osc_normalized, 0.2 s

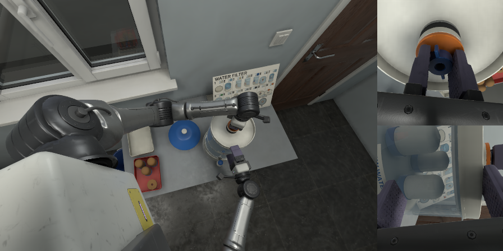R 447 83 1056, 27 95 -17, 5 17 98, 94. L 506 182 1138, 0 0 -100, -79 -61 0, 25. Base. Head 60 69. Camera 188 49 1819, 18 31 -93, 87 -50 0

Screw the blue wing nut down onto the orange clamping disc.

[0.000, 0.000, 0.000, 0.000, 0.000, 0.000, -1.00, 0.004, -0.001, 0.001, -0.002, -0.004, -0.025, 0.65, 0.000, 0.000, 0.000, 0.000, 0.000]
